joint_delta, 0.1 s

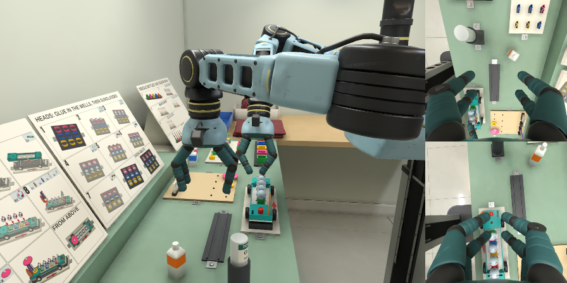R joints 115 19 -115 116 -74 43 -89, 359 67 159, 1 39 -92, 100 -5 -1, 17, tips 18 -17 131, 19 16 131, -19 17 131, -19 -17 131. L joints 104 61 -98 109 -82 92 48, 453 259 201, 0 0 -100, 100 2 0, 69, tips 19 43 131, 19 -43 131, -19 -43 131, -19 43 131. Torso joints 667. Base. Camera 345 814 450, 16 -95 -28, -99 -16 -1

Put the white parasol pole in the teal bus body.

R484595485477529528388501t500500500i500501500m500501500r500500500 L501501500500500501500501i500500500m500500500r500500500 B500500500
